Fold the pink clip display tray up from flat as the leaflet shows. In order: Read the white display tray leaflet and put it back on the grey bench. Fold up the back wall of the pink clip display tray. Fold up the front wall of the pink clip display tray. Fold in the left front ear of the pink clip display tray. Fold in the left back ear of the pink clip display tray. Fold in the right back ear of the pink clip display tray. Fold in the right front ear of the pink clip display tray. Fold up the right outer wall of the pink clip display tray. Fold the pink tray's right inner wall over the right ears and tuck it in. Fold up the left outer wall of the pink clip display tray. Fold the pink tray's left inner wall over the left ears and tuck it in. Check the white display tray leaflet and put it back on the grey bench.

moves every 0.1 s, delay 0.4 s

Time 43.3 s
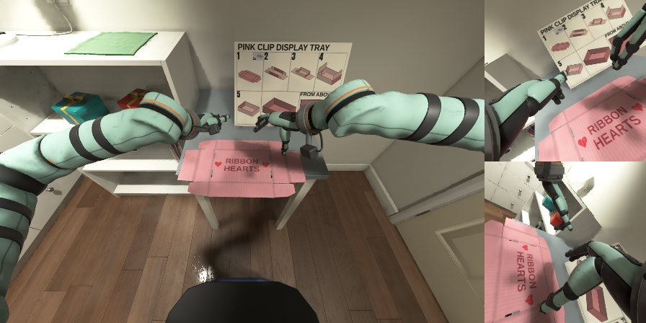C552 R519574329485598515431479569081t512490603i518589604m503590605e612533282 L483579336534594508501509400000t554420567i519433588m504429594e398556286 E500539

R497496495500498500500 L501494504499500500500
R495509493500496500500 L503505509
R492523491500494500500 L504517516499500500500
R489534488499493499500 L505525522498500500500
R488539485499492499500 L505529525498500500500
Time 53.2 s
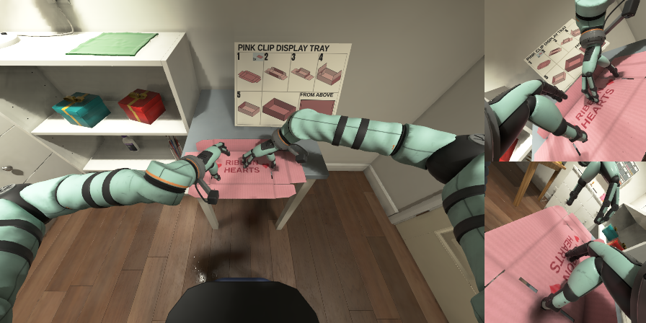C552 R515609334498600500400498503081t513493603i518589604m503589605e597550294 L487594318522592533468539414069t513501605i517420606m504418605e396573279 E500539

L505525490t500500499i500502499m500505500e500512490
L504528497t499506500i500499500e500510492
L503524502500501500500i500501500m500502500e501507494
L502516506e500503498
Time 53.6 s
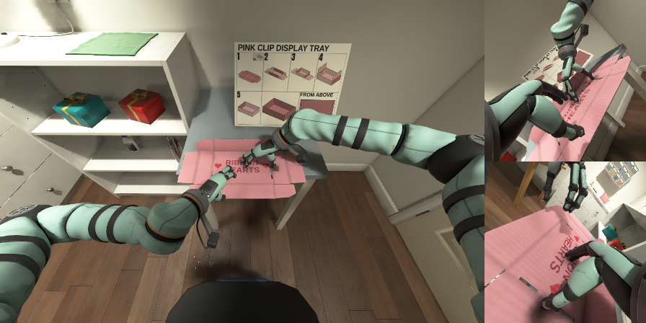C552 R515609334498600500400498503081t513494603i518589604m503590605e597550294 L491602307524587543457550424045t513486605i517430606m504426605e396583272 E500539

L500507512m500501500e500498503
L500500516e500493507
L500491511e500491508
L500483505e500491507
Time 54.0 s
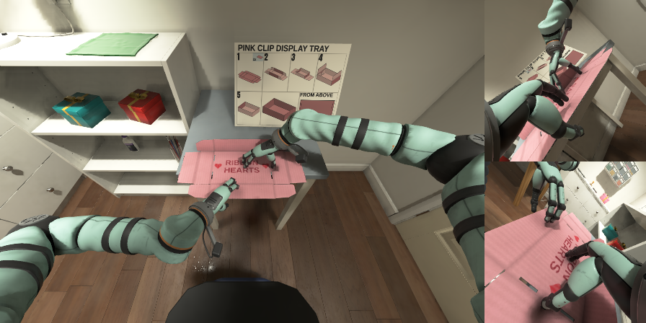C552 R515609334498600500400498503081t513494603i518589604m503590605e597550294 L492612307525587543456550425051t513492605i518429606m504428605e396586270 E500539

L500477503e500489509
L500474505e501487511
L501475511e501484512
L500478517t500497500e501482512
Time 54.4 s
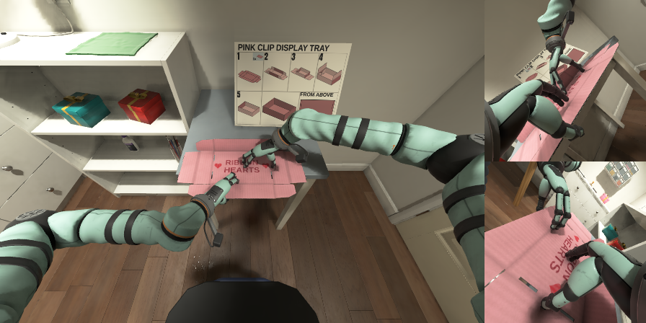C552 R515609334498600500400498503081t513494603i518589604m503590605e597550294 L492609311525587543456550425051t513493605i518429606m504429605e396583272 E500539

L500484521e500483510
Rm500493502 L500490524t499496500e501486509
L500497526t499494500e502489507
L500503525
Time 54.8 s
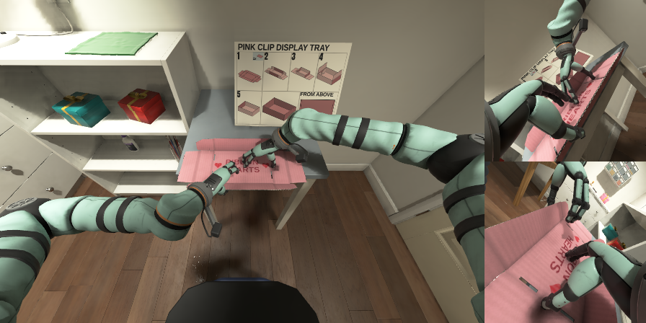C552 R516609334498600500400498504081t513494603i518589604m502590605e597550294 L492599316525587543456550425053t513495605i518429606m504429605e396576277 E500539

Rm501493502 L500508520t498494499
Rm501493502 L500509514t498494499
Rm502493502 L500505508
Lt498494500
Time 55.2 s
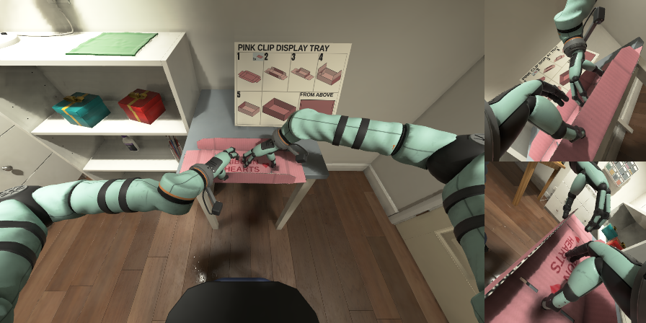C552 R516609335498600501400498504081t513494603i518589604m502590605e597550294 L492598327525587543456550425052t514494605i518429606m504429605e397572280 E500539

Lt497493500
Rm503493502
Lt496492500
Rt500501500
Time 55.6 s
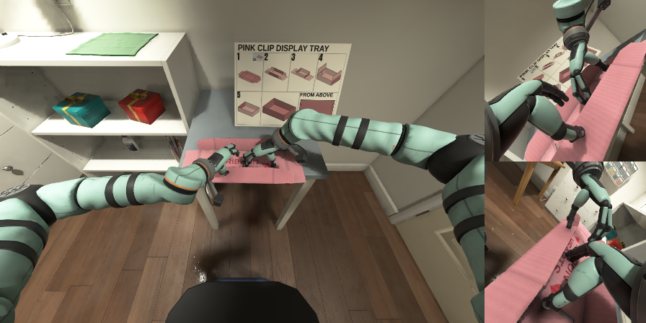C552 R516609335498600501400498504081t513494603i518589604m502590605e597550294 L492600330525587543456549425052t514494604i518429606m504429605e397572281 E500539

hold
Lt496491500
Rm503492502
Lt495491500
Lt495490500
hold
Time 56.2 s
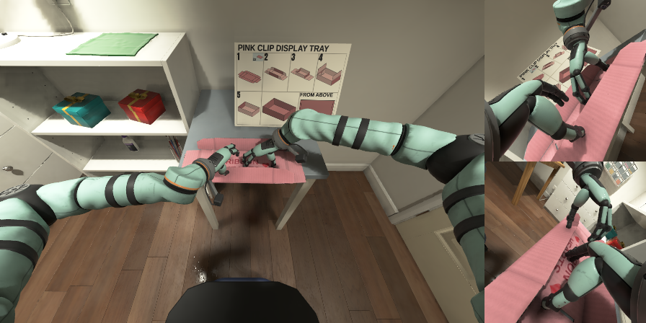C552 R516609335498600501400498505081t513494603i518589604m503590605e597550294 L492600330525587542456549425052t514494604i518429606m504429605e397572281 E500539

Rm503492501
Rm504492501
Lt495490499
Rt500501500
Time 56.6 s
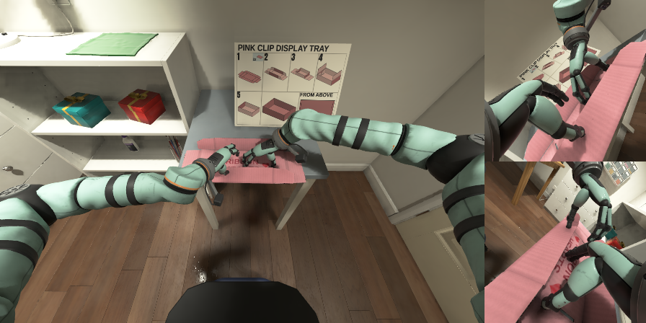C552 R516609335498600501400498505081t514494603i518589604m503590605e597550294 L492600330525587542456549425051t514493605i518429606m504429605e397572281 E500539

Rm503493502
Lt496493499
Rt499501500
hold
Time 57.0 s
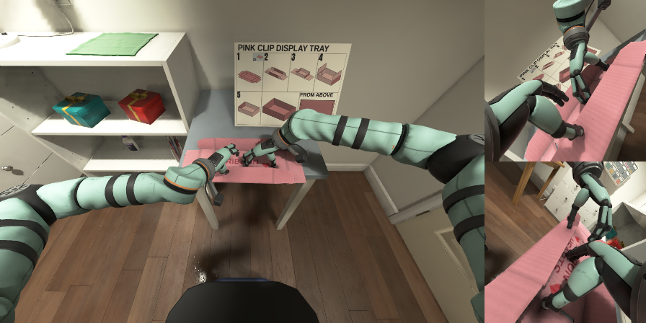C552 R516609335498600501400498505081t514493603i518589604m504589605e597550294 L492600330525587542457549425049t512491605i518429606m504429605e397572281 E500539

Lt497495500
Rm502494502
hold
Lt497496500
hold
Lt497497500
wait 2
Rm501494502 Lt498498499
hold
Rt499500500
Lt498498500
hold
Lt498499500
Rm502495502 L500501500499502501500t500498500i500499500
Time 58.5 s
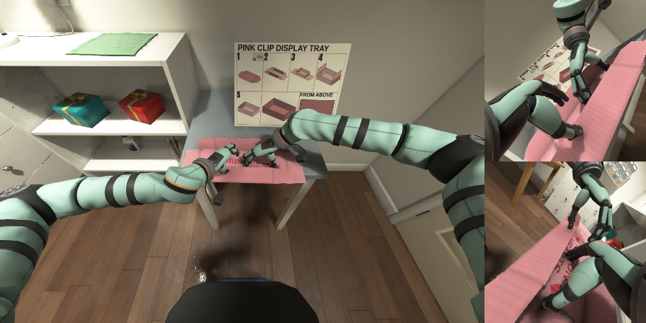C552 R516609335498600501400498505081t513494603i518589604m504589605e597550294 L492600331525587543456549425049t512491604i518429606m504429605e397572281 E500539

L499498497495507504500t501494500i500502500m500502500
L498496493491511506500t501488499i500507499m500504499
Rm501495502 L498495491491513507500t501481497i500513499m500507499
L497496490492514508500t499504500i500501500m500501500
Rm501496502 L495497489492514508500t499511501i500496500m500498501
L494498488492514507500t498516502
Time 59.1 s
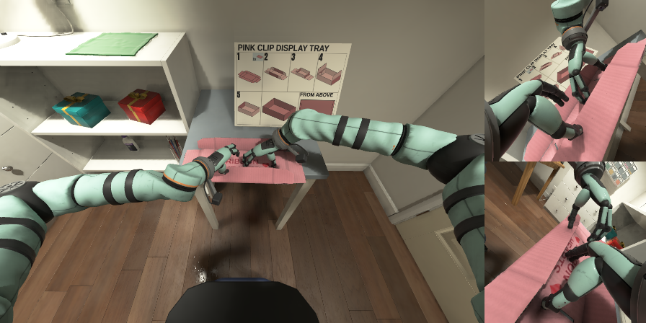C552 R516609335498600501400498505081t513494603i518589604m504589605e597550294 L491599329524590536449543425045t513488604i518430606m504430605e395565282 E500539

Rm501496501 L494499487493515506500t499511500i500497500
L492498486494516505500
L490497486496517504500t500499500e495471497
L490497486498517502500t500496500
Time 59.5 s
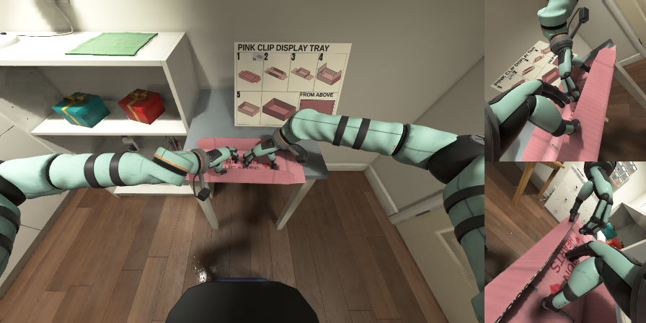C552 R516609335498600501400498504081t513494603i518589604m504589606e597550294 L489598324519596521431528433043t513488604i518433605m504432605e393551284 E500539

Rt499501500 L489497485499518500500
Rm501497502 L487497486499518498500t500497500
L485498488500517496500
L483499490501515494500
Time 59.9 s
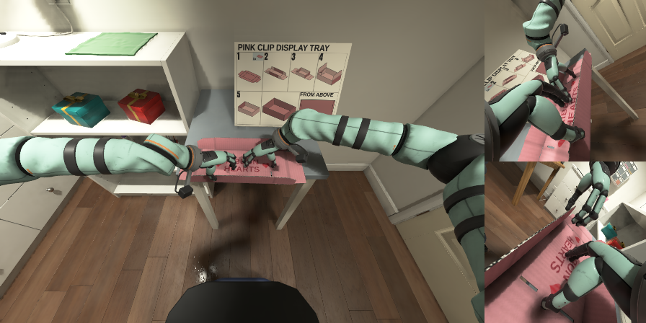C552 R516609334498600501400498504081t513493603i518589604m504589605e597550293 L486598318516598510415519451050t512494604i518431605m504431605e390540281 E500539

L482501493501513490500
Rt499500500m500497501 L480503496501511487500
L479505499502510486500
L482504503502508486500t500498500i500501500m500501500
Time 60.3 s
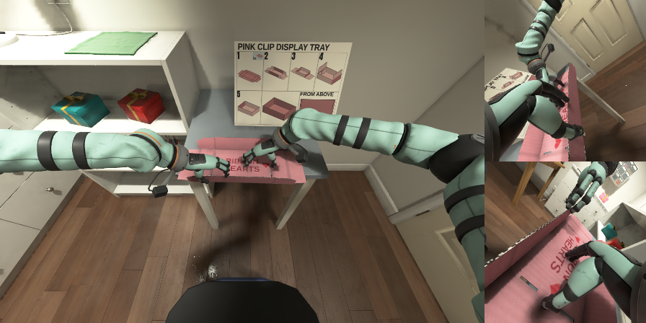C552 R516609334498600501400498504081t513494603i518589604m504589605e597550293 L480597313522597506406523474047t512491605i518431605m504431605e385536275 E500539

L487502510501504486500t501492500i500505500m500503500
L493502517501502487500t500499500i500501500m500501500e503537494
L497501523501500489500t500490499i500507499m500504499e509540499
L504500525501499492500t500502500i500499500m500501500e515536506
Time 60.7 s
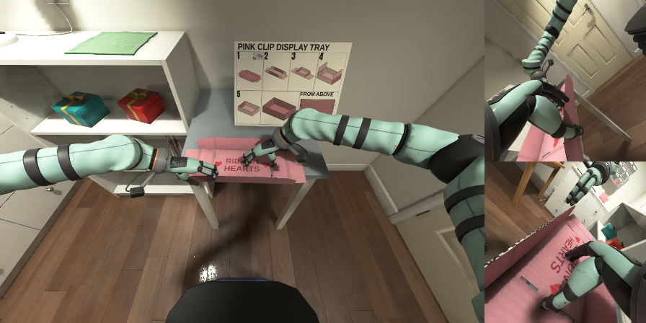C552 R516609334498600501400498504081t513494603i518589604m503589605e597550293 L472598312541591504409541490046t512490605i518431605m504431605e378551265 E500539

Rt500501500m501498501 L514498523e520528514
L523497518t499505500m500499500e522522517
L528498511t499504500m500499500e521518516
L529499502500499500500
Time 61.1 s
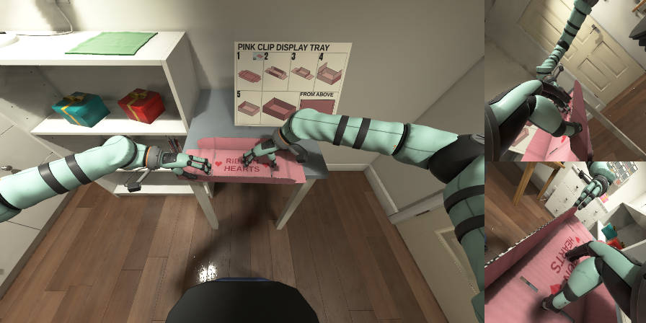C552 R516609334498600501400498504081t513494603i518589604m503589605e597550294 L469598321557582505418557493036t513484604i518436605m504434605e381566265 E500539

Rm501498502 L528500492t499501500
L523500486
L517500484t500499500
L507498491t500498500
